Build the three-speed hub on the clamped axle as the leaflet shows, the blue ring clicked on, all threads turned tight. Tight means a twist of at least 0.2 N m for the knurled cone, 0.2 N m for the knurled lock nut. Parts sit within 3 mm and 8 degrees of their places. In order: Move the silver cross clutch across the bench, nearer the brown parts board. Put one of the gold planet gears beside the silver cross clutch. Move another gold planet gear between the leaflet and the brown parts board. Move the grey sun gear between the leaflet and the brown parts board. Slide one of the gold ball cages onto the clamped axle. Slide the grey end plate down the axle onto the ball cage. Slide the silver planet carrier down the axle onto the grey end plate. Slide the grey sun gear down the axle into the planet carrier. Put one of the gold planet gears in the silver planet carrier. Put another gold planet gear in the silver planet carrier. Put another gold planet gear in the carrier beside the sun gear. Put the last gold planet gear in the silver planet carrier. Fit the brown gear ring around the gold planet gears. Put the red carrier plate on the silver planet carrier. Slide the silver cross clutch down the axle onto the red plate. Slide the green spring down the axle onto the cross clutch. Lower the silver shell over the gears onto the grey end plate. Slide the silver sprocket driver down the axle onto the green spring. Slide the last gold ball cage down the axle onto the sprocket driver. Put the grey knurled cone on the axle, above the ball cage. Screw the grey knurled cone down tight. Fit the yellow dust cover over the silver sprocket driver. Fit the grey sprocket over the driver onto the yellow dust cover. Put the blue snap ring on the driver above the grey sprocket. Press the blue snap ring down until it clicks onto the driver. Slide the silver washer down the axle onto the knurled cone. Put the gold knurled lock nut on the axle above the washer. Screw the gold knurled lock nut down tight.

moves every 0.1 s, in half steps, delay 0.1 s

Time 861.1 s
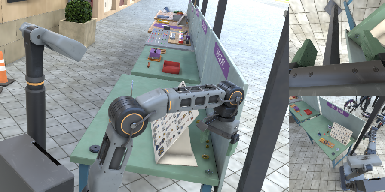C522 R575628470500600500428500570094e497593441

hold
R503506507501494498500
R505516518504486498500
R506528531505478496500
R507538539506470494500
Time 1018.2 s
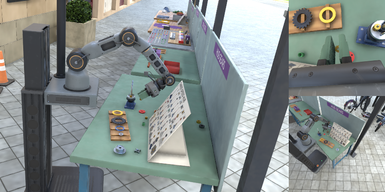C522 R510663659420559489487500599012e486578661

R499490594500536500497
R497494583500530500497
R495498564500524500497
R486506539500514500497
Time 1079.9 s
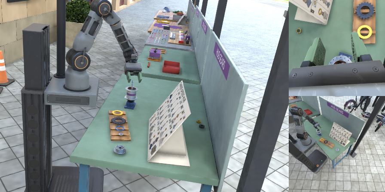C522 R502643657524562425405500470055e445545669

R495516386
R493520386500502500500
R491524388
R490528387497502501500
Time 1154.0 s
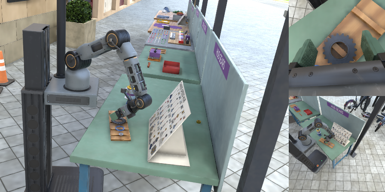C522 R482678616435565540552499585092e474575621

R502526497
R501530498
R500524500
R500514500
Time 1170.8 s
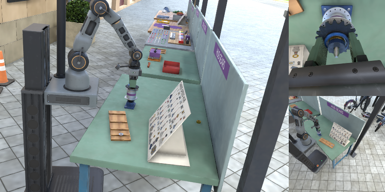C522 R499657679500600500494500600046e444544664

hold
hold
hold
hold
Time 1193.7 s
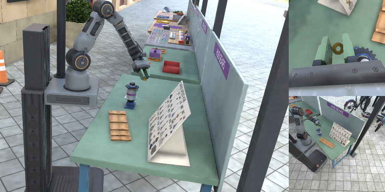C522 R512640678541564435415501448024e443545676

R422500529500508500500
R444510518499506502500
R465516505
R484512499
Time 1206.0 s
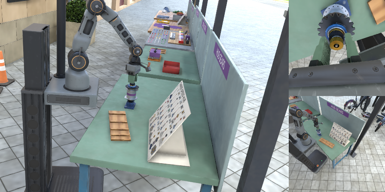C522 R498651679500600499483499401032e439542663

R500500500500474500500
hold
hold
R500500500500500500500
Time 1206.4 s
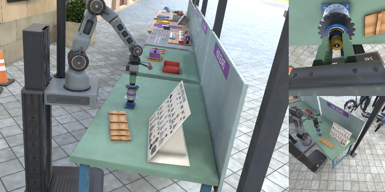C522 R498650679500600499504499400024e439542663

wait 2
R500500500500546500500
R500500500500592500500
R500500500500614500500
R500500500500616500500
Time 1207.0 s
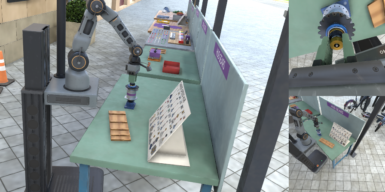C522 R498650679500600499453499412024e439542663

R498500499500616500500
R498500499500616500500
R498500499500616500500
R498500499500616500500
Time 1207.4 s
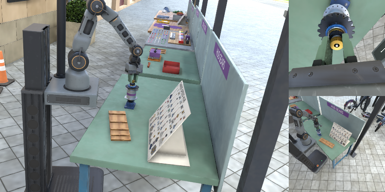C522 R498650679499600500403500475024e439542663

R498500499500616500500
R498500499500616500500
R498500499499616502500
R498500499499614502500
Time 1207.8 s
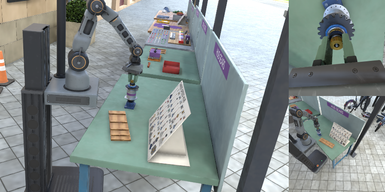C522 R499650679500600501416499555024e439542663

R497500498500614500500
R497500498500616500500
R496500499499616502500
R496500499499616502500
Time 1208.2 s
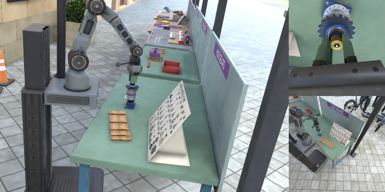C522 R499651679500600501484499599024e439542663

R497500501499616502500
R497500501499616502500
R497500501500616500500
R497500501500616500500
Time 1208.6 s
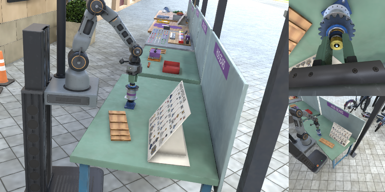C522 R499651679501600501562499578024e439542663

R497500501500616500500
R497500501500614500500
R497500501500614500500
R497500501500616500500
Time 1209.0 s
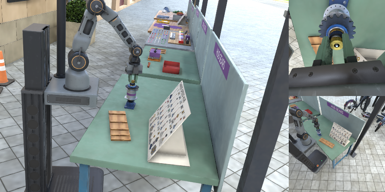C522 R498651679501600500600499507024e439542663

R499500502500616500500
R499500502500616500500
R499500502500616500500
R499500502500608500510
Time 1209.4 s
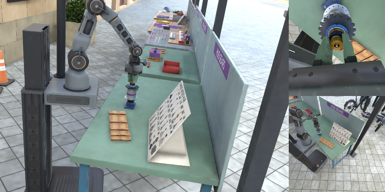C522 R498651679501600500572499431024e439542663

R499500502500570500509
R499500502500530500500
hold
hold
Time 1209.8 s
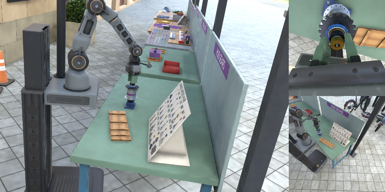C522 R498651679501600500546499411033e439542663

hold
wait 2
R501500498500454500500
R501500498500408500500
R500500500500386500500
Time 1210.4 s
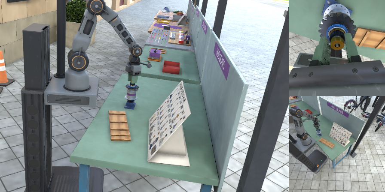C522 R498651679501600500564499423033e439542663

R500500500500384500500
R500500500500384500500
R500500500500384500500
R500500500500384500500
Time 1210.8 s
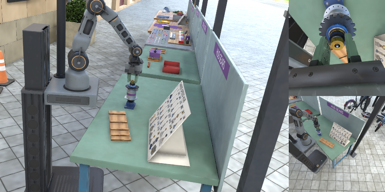C522 R498651679501600500600499496033e439542663

R500500500500384500500
R500500500499384502500
R500500500499384502500
R500500500502384501500
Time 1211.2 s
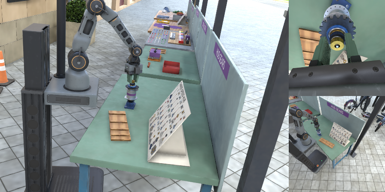C522 R498651679501600500570500571033e439542663

R500500500502384501500
R500500500500384500500
R500500500500384500500
R500498500500384500500
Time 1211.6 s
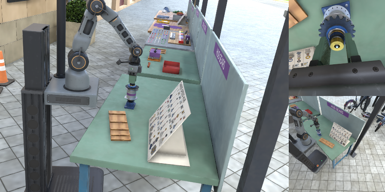C522 R498651679500600501494499600033e439542663

R500498500500384500500
R500500500500384500500
R500500500500384500500
R500500500502384501500
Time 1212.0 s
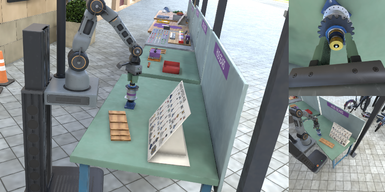C522 R498651679500600500422500563033e439542663

R500500500502384501500
R500500500500384500500
R500500500500384500500
R500500500500384500500
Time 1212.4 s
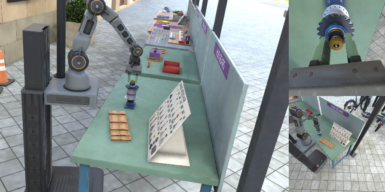C522 R498651679499600500401499484033e439542663

R501500498500384500500
R500500500500384500500
R498500499500384500467
R500500500500384500500
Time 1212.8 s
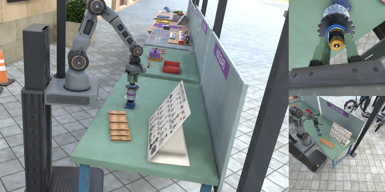C522 R498651679500600499446499416033e439542663

R500500500500392500500
R500500500502430501500
hold
R501500498500496500500
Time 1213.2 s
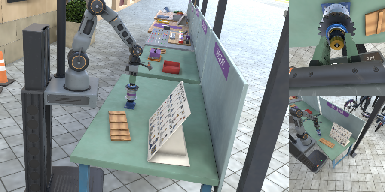C522 R498651679500600499505499400033e439542663

hold
hold
hold
R500500500500546500500
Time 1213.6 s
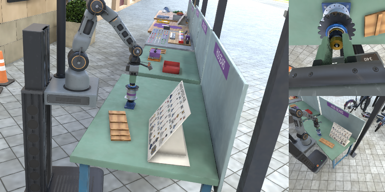C522 R498651679500600499505499400023e439542663

R500500500500594500500
R500500500498614499500
R500500500498616499500
R501500498498616499500
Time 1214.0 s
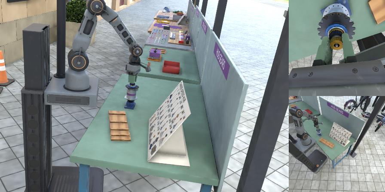C522 R498651679500600500445500416023e439542663

R501500498500616500500
R499500497500616500500
R499500497500616500500
R498500499500616500500
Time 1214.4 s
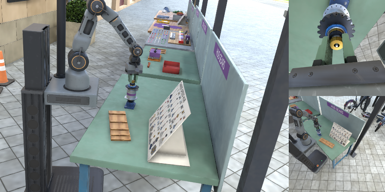C522 R498651680499600500401500484023e439542663

R498500499499616502500
R497500498499616502500
R497500498499616502500
R497500498499616502500
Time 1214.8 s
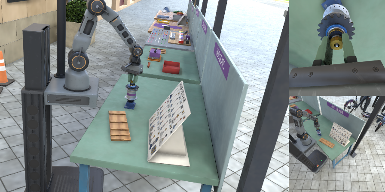C522 R499651679500600501422499563023e439542663

R497500498499616502500
R496500499499616502500
R496500499499616502500
R496500499499616502500
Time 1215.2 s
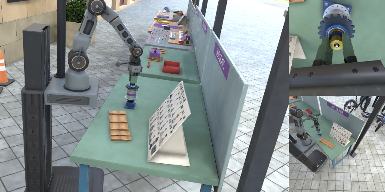C522 R499651679500600501494499600023e439542663

R496500499499616502500
R494500501499616502500
R496500502499616502500
R496500502499616502500
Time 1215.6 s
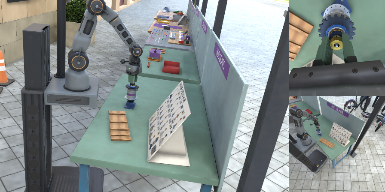C522 R499651679501600501570499571023e439542663

R496500502500616500500
R496500502500616500500
R498500503500616500500
R498500503500616500500
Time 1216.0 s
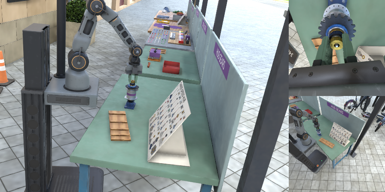C522 R498651679501600500600499496023e439542663

R499500502500616500500
R499500502500616500500
R499500502500608500510
R501500503500570500500
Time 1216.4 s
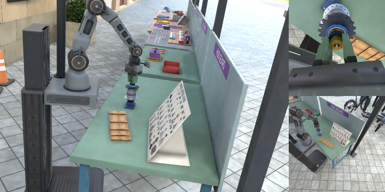C522 R498651679501600500564499423023e439542663

R501500503500530500500
hold
hold
hold
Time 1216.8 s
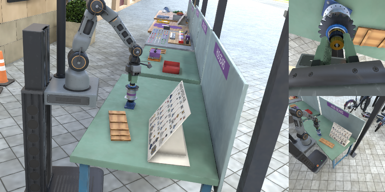C522 R498651679500600499545499411033e439542663

hold
hold
hold
R501500498500454500500
R501500498500408500500
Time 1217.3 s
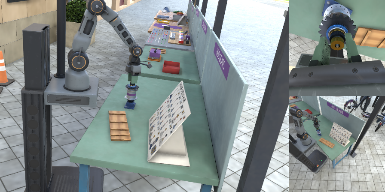C522 R498651679500600499548499412033e439542663

R500500500500386500500
R500500500500384500500
R500500500500384500500
R500500500500384500500
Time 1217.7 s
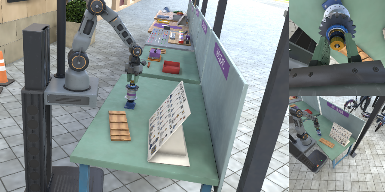C522 R498651679501600500597499474033e439542663

R498498499500384500500
R498498499502384501500
R500500500501384503500
R502502501500384500500
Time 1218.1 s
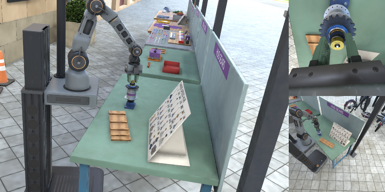C522 R498651679501600501584499555033e439542663

R500500500500384500500
R498500499500384500500
R500500500500384500500
R502500501500384500500
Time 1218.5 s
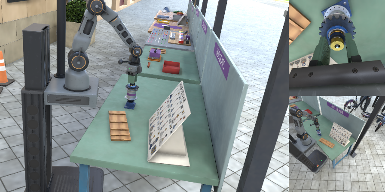C522 R498651679500600501516499599033e439542663

R500500500500384500500
R500500500500384500500
R500500500500384500500
R500500500500384500500
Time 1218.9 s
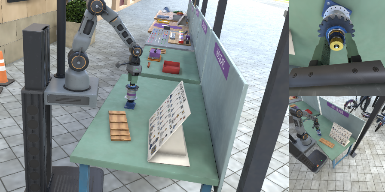C522 R498651679500600500437500578033e439542663

R500500500500384500500
R500500500500384500500
R500498500500384500500
R500500500500384500500
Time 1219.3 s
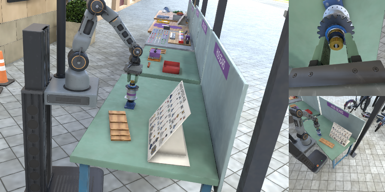C522 R498651679500600500400500506033e439542663

R500500500500384500500
R500500500499384502500
R500500500499384502500
R501500498502384501466
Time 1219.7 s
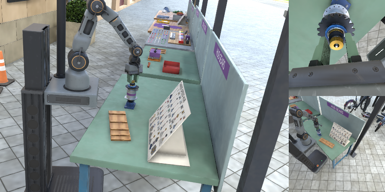C522 R498651679500600499429499430033e439542663

R501500498502384501500
R500500500500392500500
R500500500500430500500
hold
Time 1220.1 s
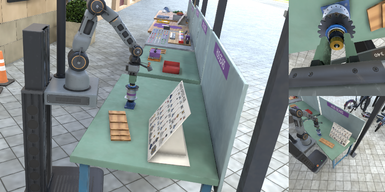C522 R498651679500600499499499400024e439542663

hold
hold
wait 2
R500500500500546500500
R500500500500592500500
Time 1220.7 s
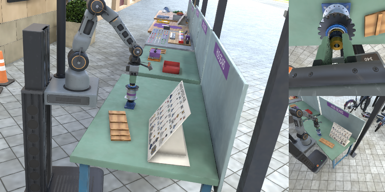C522 R498651679500600499501499400023e439542663

R500500500500614500500
R500500500500616500500
R498500499498616499500
R498500499498616499500
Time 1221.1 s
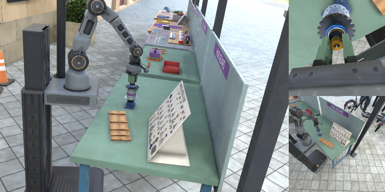C522 R498651679499600500429499430023e440542663

R498500499498616499500
R498500499500616500500
R498500499500616500500
R498500499500616500500
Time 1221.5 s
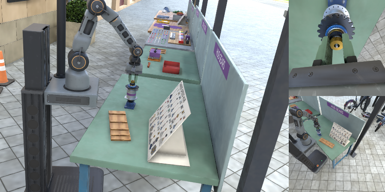C522 R498651679499600500400499506023e440542663

R498500499500616500500
R498500499500614500500
R498500499500614500500
R497500501500616500500
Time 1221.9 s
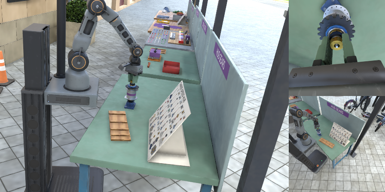C522 R499651679500600501437499577023e439542663

R497500501497616501500
R497500501499616502500
R497500501500616500500
R497500501500616500500
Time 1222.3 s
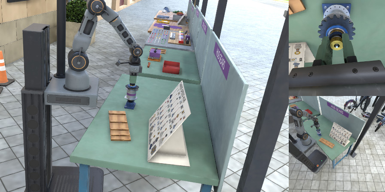C522 R499651679500600501515499599023e439542663

R497500501500616500500
R497500501500616500500
R497500501500614500500
R497500501500614500500
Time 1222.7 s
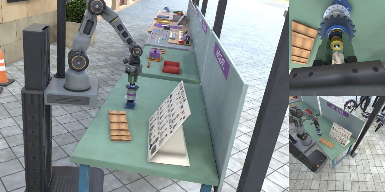C522 R498651679501600501583499555023e439542663

R497500501500616500500
R499500502499616502500
R499500502499616502500
R499500502500616500500
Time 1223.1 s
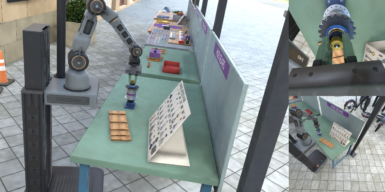C522 R498651679501600500597499476023e439542663

R499500502500616500500
R499500502500608500510
R499500502500570500500
R499500502500530500500
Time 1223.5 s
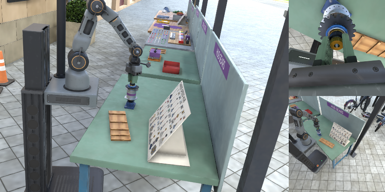C522 R498651679500600500552500414023e439542663

hold
hold
hold
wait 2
R501500498500458500500
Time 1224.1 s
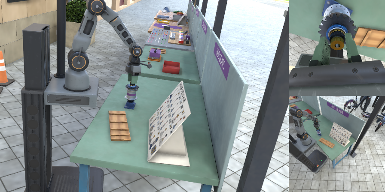C522 R498651679500600500546500411033e439542663

R501500498500416500500
R500500500500398500500
R500500500500396500500
R500498500500396500500
